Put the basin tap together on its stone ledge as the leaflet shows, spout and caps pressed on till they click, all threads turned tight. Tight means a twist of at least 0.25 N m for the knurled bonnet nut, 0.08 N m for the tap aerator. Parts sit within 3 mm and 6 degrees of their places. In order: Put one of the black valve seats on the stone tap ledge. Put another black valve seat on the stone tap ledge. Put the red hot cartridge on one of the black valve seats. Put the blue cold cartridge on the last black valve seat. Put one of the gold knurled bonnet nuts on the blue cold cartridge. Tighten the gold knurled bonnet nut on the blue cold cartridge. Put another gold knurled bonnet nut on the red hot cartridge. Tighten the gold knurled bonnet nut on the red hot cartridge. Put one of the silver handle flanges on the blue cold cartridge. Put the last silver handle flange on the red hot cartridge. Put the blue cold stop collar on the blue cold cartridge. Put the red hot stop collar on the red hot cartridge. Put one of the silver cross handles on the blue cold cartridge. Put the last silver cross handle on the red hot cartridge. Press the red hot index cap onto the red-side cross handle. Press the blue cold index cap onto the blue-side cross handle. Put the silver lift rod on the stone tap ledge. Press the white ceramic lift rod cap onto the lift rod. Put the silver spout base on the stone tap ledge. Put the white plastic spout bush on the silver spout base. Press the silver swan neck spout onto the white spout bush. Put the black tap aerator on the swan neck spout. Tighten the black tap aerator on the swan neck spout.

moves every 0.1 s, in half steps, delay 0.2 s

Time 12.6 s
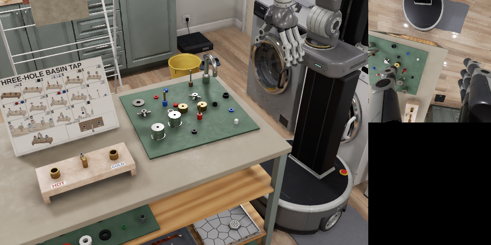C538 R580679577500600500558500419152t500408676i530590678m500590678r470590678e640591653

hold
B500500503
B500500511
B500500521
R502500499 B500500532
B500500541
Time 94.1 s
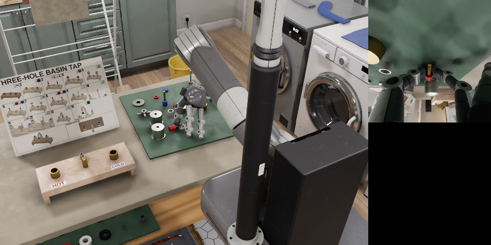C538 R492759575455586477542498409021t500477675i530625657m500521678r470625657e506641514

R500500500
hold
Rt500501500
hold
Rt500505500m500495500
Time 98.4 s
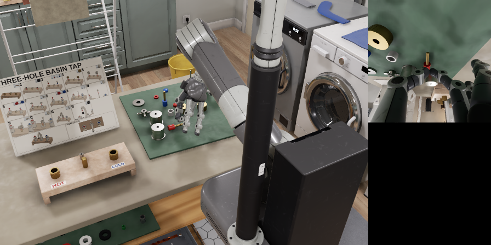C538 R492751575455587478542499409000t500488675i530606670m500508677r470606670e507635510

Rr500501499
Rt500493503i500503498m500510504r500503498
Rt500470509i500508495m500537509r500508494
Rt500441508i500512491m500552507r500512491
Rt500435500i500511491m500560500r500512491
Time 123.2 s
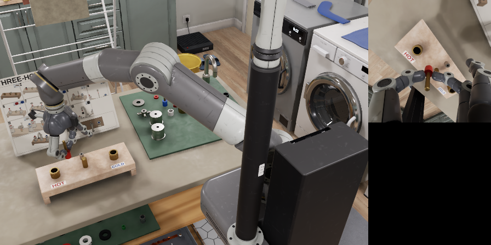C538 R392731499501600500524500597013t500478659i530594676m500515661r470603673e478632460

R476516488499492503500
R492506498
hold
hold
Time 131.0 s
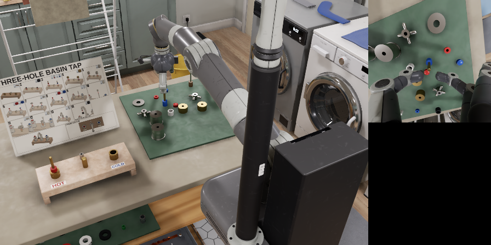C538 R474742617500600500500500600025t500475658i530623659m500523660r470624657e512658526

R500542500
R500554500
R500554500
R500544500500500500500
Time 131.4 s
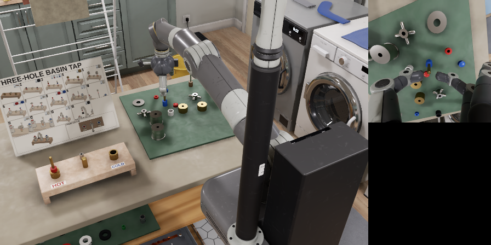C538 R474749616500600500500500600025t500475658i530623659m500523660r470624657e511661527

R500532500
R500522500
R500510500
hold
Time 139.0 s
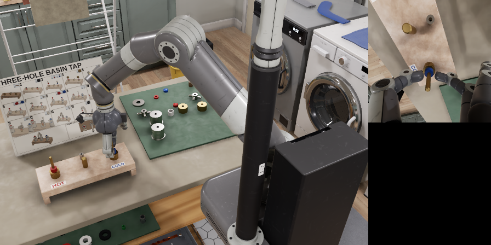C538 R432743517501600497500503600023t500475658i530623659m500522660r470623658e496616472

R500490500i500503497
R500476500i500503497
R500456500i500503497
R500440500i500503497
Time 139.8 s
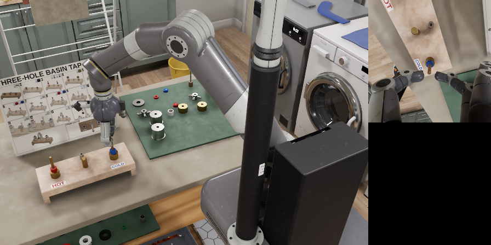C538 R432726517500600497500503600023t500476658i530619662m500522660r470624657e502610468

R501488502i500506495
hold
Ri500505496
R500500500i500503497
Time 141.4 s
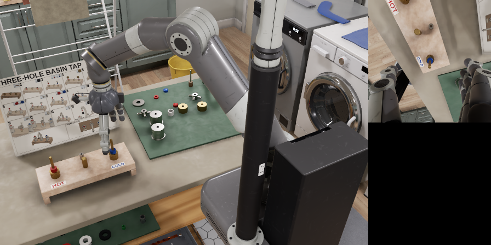C538 R432723517501600497500503600152t500407676i530591677m500590678r470591678e503609468

R515504515500498500500
R521506523500496500500
R528506531500496500500
R535510536500496500500
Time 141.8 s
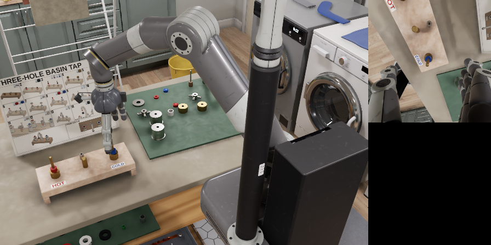C538 R435723520501600497498503600152t500407676i530591677m500591678r470591678e504609469

R538512538500496500500
R540512542500496500500t500504500i500494501m500496500r500495501
R540510542503496501500t500512500i500487501m500488500r500487501
R540510542503496501500i500487500m500488500r500488500
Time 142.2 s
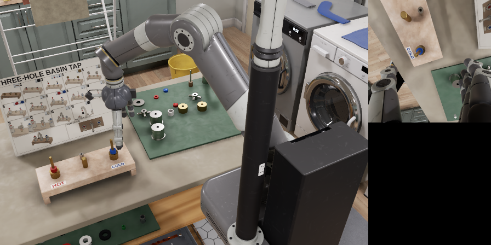C538 R443726529501600497495503600152t500408676i530589678m500589678r470590678e506609473

R539510540500496500500t500510499i500489499m500489499r500490499
R540512542500496500500t500508499i500490499m500489499r500490499
R540512542500494500500t500507500i500488500m500489500r500489500
R539512540t500506500i500487500m500488500r500488500
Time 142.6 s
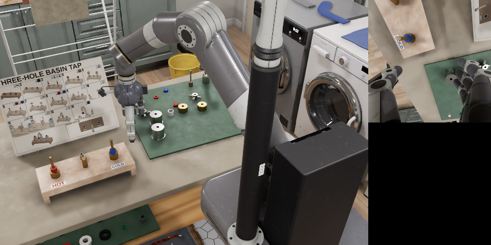C538 R451728539501600497492503600128t500422676i530573678m500573678r470574678e509609477

R540512542502496499500t500507500i500487500m500487500r500488500
R539510543502494499500t500508499i500488500m500488500r500488500
R540510542t500509499i500488500m500488500r500488500
R540512542501496502500t500509499i500488500m500488500r500488500
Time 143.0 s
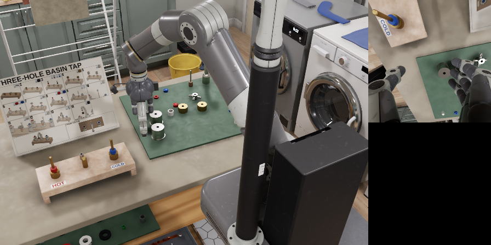C538 R460731548501600498487502599105t500430676i530557678m500558678r470559678e511610482

R540512542501496502500t500510500i500488500m500488500r500488500
R540512542500496500500t500511500i500488500m500488500r500488500
R540510542502496499500t500512500i500495500m500489500r500488500
R540510542502496499500t500511500i500495500m500495500r500495500
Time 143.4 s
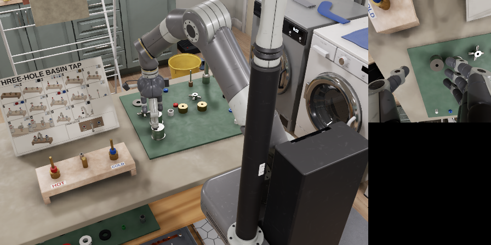C538 R468733556500600498485502599084t500439676i530545678m500546678r470547678e512611486

R539512540500494500500t500512500i500496500m500496500r500495500
R540512542t500512500
R539512543501496502500t500507500i500500501m500499500r500499500
R539512540503496501500i500497500m500496500r500496500
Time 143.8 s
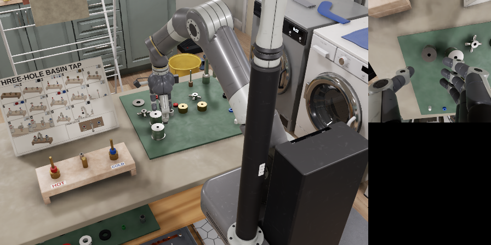C538 R478736567501600498481502598061t500454676i530538678m500538678r470538678e515614494

R539512540502496499500t500503500i500499500m500499500r500499500
R539510543500494500500t500504500i500497500m500498500r500498500
R540510542500494500500t500511498i500495499m500495499r500496499
R540512542503496501500t500502500i500499500m500499500r500500499
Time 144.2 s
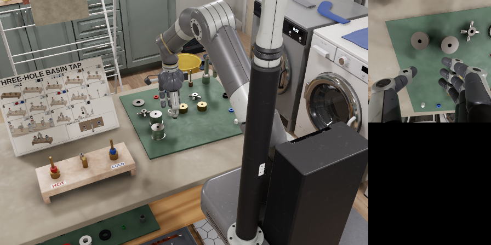C538 R486739576500600498477502597054t500458676i530536678m500536678r470536678e518617500

R539512540503496501500t500501500i500502500m500502500r500502500
R539512540500496500500t500498501
R539510543500496500500i500502500
R540512542502496499500
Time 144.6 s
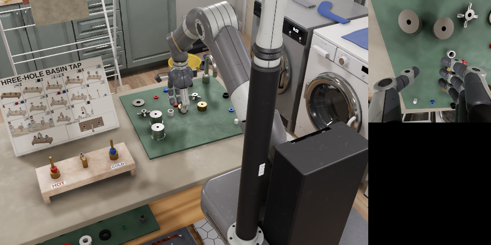C538 R495741586500600499474501596050t500462676i530536678m500535678r470536678e521621506

R540512542502494499500
R540510542
R540510542501496502500
R540512542501496502500
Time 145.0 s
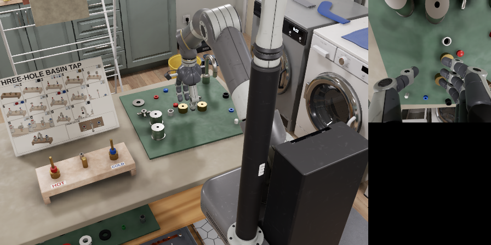C538 R504744595501600499470501595052t500461676i530536678m500536678r470536678e524625513

R539512540502496499500
R535514536502496499500
R527516529501496502500
R520516521
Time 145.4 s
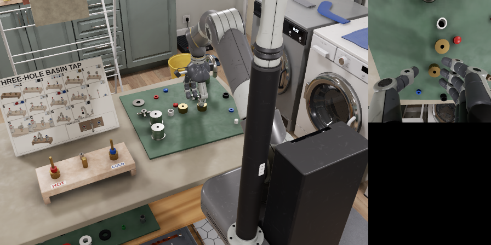C538 R512747604500600499467501594052t500461676i530536678m500536678r470536678e528631519

R512512514502498499500
R506510506
R503504501
hold
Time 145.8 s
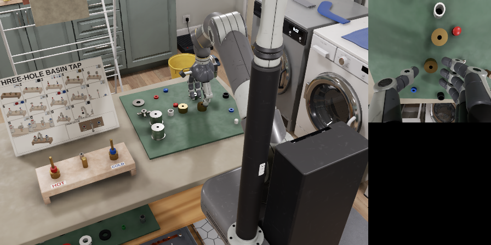C538 R515750607500600500465500594052t500461676i530536678m500536678r470536678e529634522

hold
R500500500
hold
hold
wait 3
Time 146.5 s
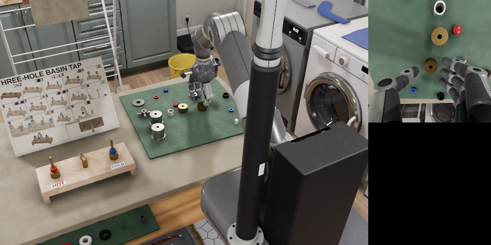C538 R515750608500600500465500594052t500461676i530536678m500536678r470536678e530634522

R500510500e492506502
R500522500
R500534500
R500540500
R500534500
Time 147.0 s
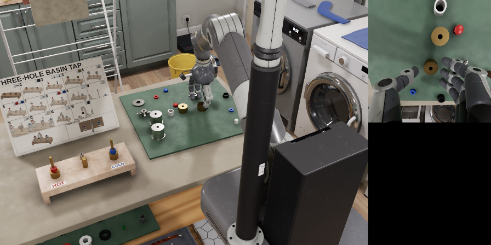C538 R515754608500600500465500594052t500461676i530536678m500536678r470536678e528636523

R500522500
R502512499
hold
hold
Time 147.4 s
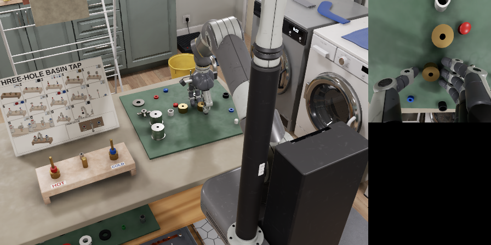C538 R515760608500600500465500594052t500461676i530536678m500536678r470536678e528639524

R500500500t500504500i500496500m500496500r500496500
Rt500507500i500494500m500494500r500494500
Rt500506499i500497500m500497500r500497500
Rt500515497i500492499m500493499r500493499
Rt500521493i500489497m500489497r500490497
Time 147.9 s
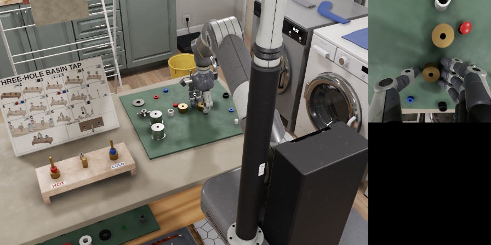C538 R515760608500600500465500594044t500465676i530533678m500533678r470532678e528639524

Rt500520493i500489497m500488497r500489497
Rt500519494i500489498m500484497r500489498
Rt500516495m500481496
Rt500514496m500479496
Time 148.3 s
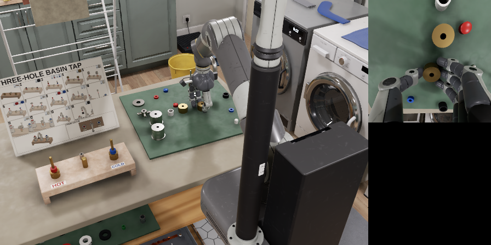C538 R515760607500600500465500594034t500476673i530522675m500534678r470522675e528639524

Rt500511497m500481496
Rt500507499i500502501m500483497r500502501
R500500500t500503500i500504502m500486497r500504502
R496486497t500500501i500506502m500488498r500506502
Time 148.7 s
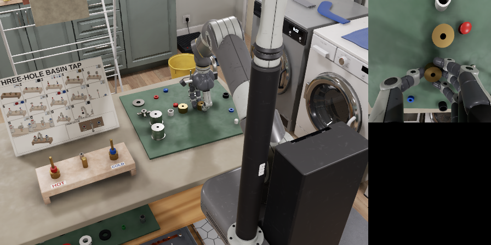C538 R515759607500600500465500594034t500477674i530517675m500534679r470517675e528638524

R493468490500498500500t500499500i500505502m500490498r500505502
R478446475500494500500i500504501m500491498r500504501
R461434457498490501500t500501500i500503501m500493499r500503501
R444444441500484500500i500503500
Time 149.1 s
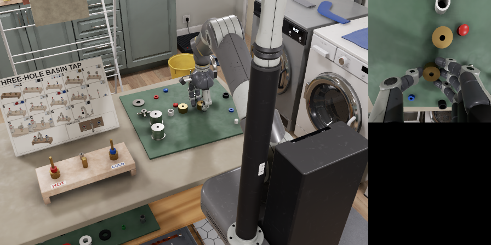C538 R514755606500600500464500593036t500472676i530522677m500531679r470523677e528634521

R435460428499482498500t500502499r500502500
R429470422497482499500t500502499m500495499
R430470424497480499500
R430470424500480500500t500504499
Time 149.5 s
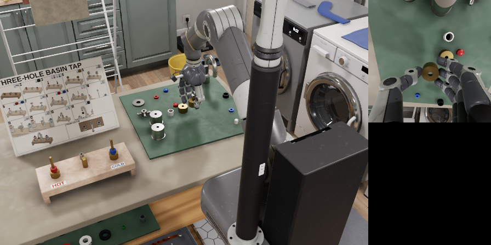C538 R502744592500600500454500589036t500471676i530525678m500530679r470525678e524622509

R429470422500482500500t500507498i500498500m500493498r500498500
R429472422497482499500t500508498i500497500
R430472424497480499500
R430472424498480501500m500492498
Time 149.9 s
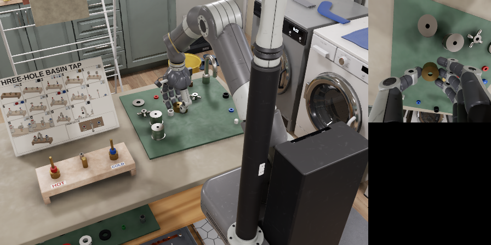C538 R486738575500600501441499581036t500471676i530525677m500530679r470525677e521614498

R429470422500482500500t500504499i500501500m500492498
R429470422499482498500t500503499m500493498r500501500
R430472424497480499500t500502499i500502500
R430472424498480501500t500501499m500494498r500502500
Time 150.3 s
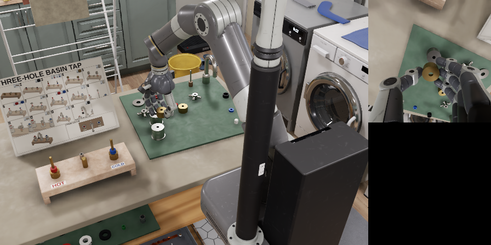C538 R471731557500600501430500571035t500472676i530523677m500531679r470524677e519609488

R430470424500482500500
R429470422500480500500t500505499m500494499r500499500
R430472424498480501500t500508499i500498500m500493499r500498500
R430470424498482501500t500511497i500496499m500491498r500496499
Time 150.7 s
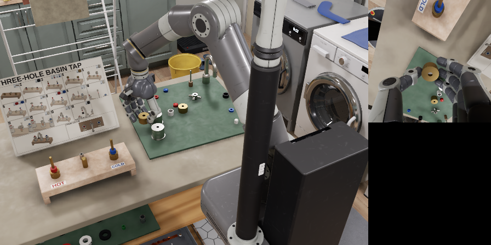C538 R455725540500600501420500560036t500470676i530525678m500530678r470525677e517606480

R431472426500482500500t500509497i500497499
R436480430500482500500t500506498i500499500m500491498r500499500
R447490442499486498500t500503499i500501501m500491498r500501501
R465506464498490501500t500502500i500502501m500492498r500502501
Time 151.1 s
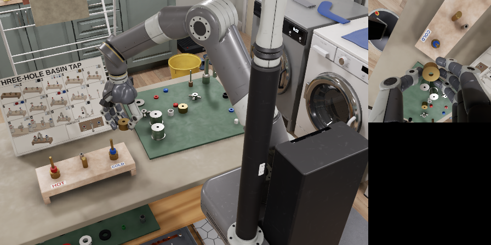C538 R440719523500600501412500547035t500473675i530522677m500531679r470522677e513605474

R483520482t500501500
R496514493m500493498r500502500
R499504498500500500500i500501500
Rm500494499
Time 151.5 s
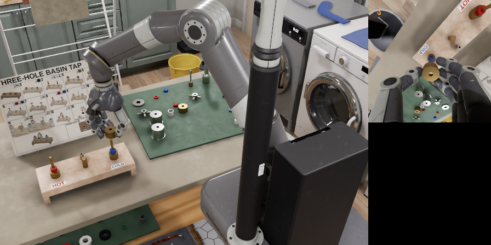C538 R434721516500600500409500542036t500472676i530523678m500531679r470523678e511607474

Rt500502499i500501500
Ri500501500m500495499
hold
Rt500503499m500495499
Rt500505499i500499500m500494499r500499500
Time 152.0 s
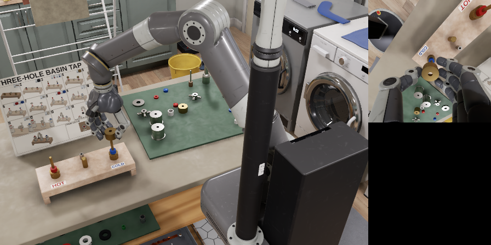C538 R433721516500600500409500542036t500471676i530525678m500530679r470525678e510607474

Rt500506499
Rm500493498
R501500502t500504499m500493498
R497508504t500503499
R496520505t500502499i500501500m500494498r500501500
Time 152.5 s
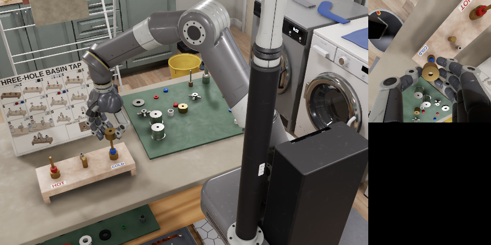C538 R433721516500600500409500542036t500472676i530524678m500531679r470524678e510607474

R495530503
R496532502
R500528500m500495499
R502524499t500505499i500499500m500494499r500499500
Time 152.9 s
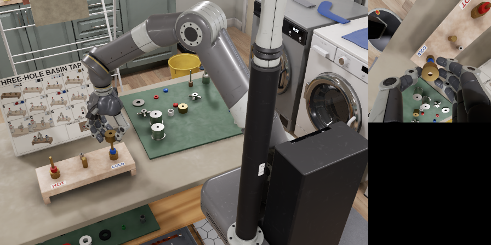C538 R432726517500600500409500542036t500471676i530525678m500530679r470525678e507609476

R500524500t500506499
R500528500
R500538500
R502542499t500503499
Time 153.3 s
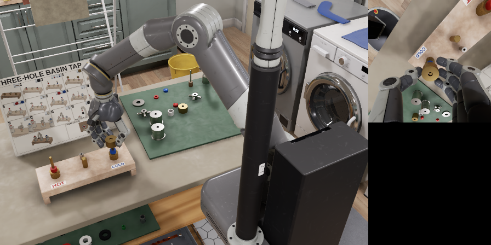C538 R432732517500600500409500542036t500471676i530524678m500531679r470524678e505611477

R500534500i500501500r500501500
R500522500t500502499m500494498
R502510499
Rm500495499
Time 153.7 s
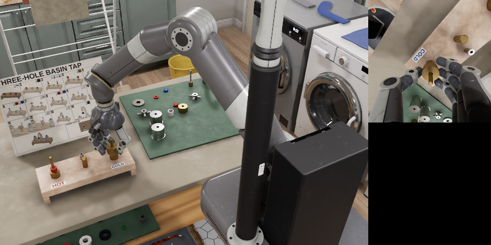C538 R432741517501600500409501542036t500471676i530524678m500531679r470524678e503614479

Rt500504499
Rt500505499i500499500m500494499r500499500
hold
Rt500505499
R500500500500504500500t500504499
R500500500500526500500e491502487
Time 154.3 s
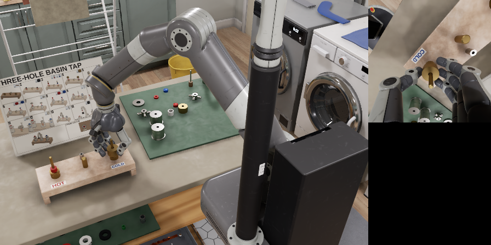C538 R433741517500600500409500542036t500471676i530524678m500530679r470524678e503614479

R500500500500550500500t500503499i500501500r500501500
R500500500500574500500t500502499m500494499
R500502500500592500500m500495499
R500502500500598500500
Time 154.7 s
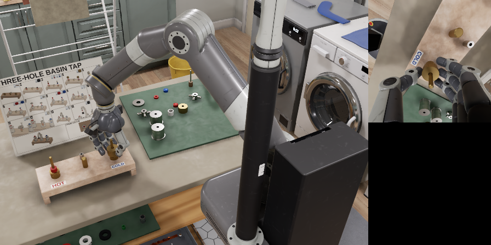C538 R432741517500600500424500565036t500471676i530524678m500530679r470524678e501614476

R499500498500600500500t500505499i500499500m500494499r500499500
R499500498500600500500t500507499i500498500m500493499r500498500
R499500498500598500500t500508498
R500500500500598500500t500506499
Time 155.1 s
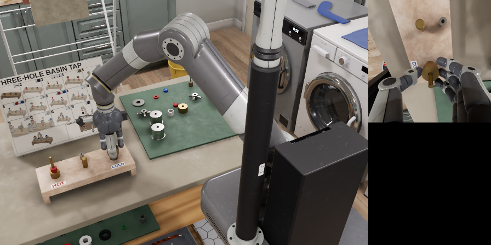C538 R432741516500600500499500600036t500471676i530524678m500530679r470524678e497614469

R500502500500598500500t500504499r500501500
R500502500500600500500t500503499i500501500m500493498
R500500500500600500500
R500502500500598500500t500502499i500502500m500494498r500501500
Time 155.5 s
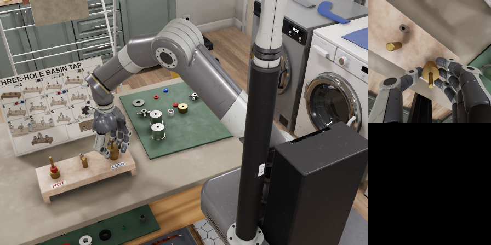C538 R432741516500600500569500573036t500472676i530523678m500531679r470524678e493616463

R500502500500598500500m500495499
R500500500500598500500
R500500500500596500500t500505499m500495499
R500500500500582500500t500507499i500499500m500494499r500499500
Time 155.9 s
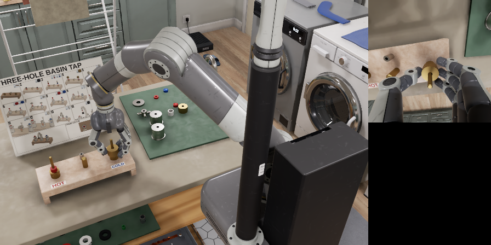C538 R432742517500600500600500505036t500471676i530525678m500530679r470525678e489618457

R500500500500562500500i500498500m500493499r500498500
R500500500500534500500
Rt500505499i500499500r500499500
Rt500504499i500501500m500494499r500501500
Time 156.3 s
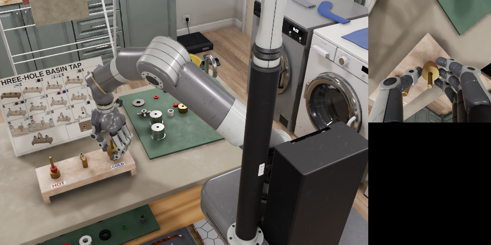C538 R432741517499600500591501458036t500471676i530523678m500530679r470523678e486621452

R499500498500500500500t500503499
Rm500495499r500502500
Rt500502499i500501500
R500502500m500496499
Rt500501500m500499500r500499500
Rt500499500m500501500r500499500
Rt500498500i500502500m500502500r500502500
Rt500496500i500504500m500503500r500504500
R502500499t500495500i500505500m500504500r500505500
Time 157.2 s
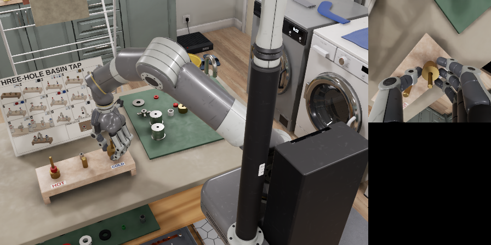C538 R432742517500600500591500458039t500470676i530525678m500532679r470525678e486621452

Rt500495500i500506500m500503499r500506500
Rt500497500i500505500m500500499r500505500
hold
hold
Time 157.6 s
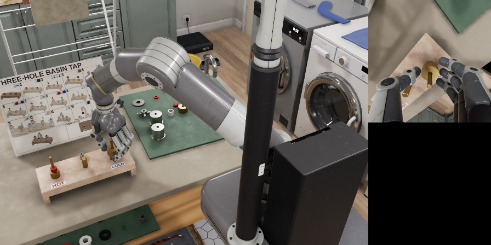C538 R432742517499600500591500458047t500465676i530531678m500535679r470531678e486621452

R500500500500496500500t500499499i500502500m500500499r500503500
R500500500500472500500r500502500
R500500500500444500500t500499500m500501500
R501498502500420500500t500499500
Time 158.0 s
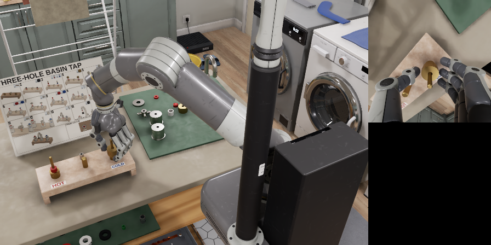C538 R432742516500600500594500467047t500464676i530534678m500534678r470534678e486620453

R503500501500404500500
R502500499500396500500
R502500499500394500500
R502500499500394500500
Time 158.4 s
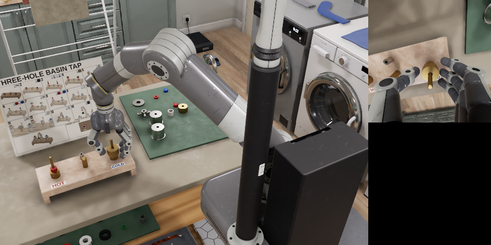C538 R432742517500600500597500526048t500463676i530534678m500535678r470534678e490618458

R501500502500394500500
R503500501500394500500
R503498501500394500500
R501498502500394500500
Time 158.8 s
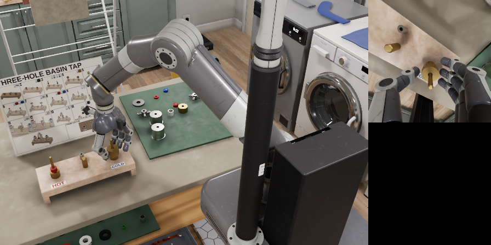C538 R432742517500600500537500593048t500463676i530534678m500535678r470534678e495615467

R501500502499396498500
R501502502499396498500
R501500502498394501500
R501500502498394501500
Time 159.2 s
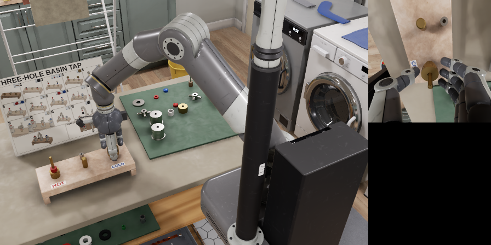C538 R432742517501600500458500591048t500463676i530534678m500535678r470534678e499614473

R501500502500396500500
R501500502500396500500
R501500502500394500500
R501500502500394500500e510504524
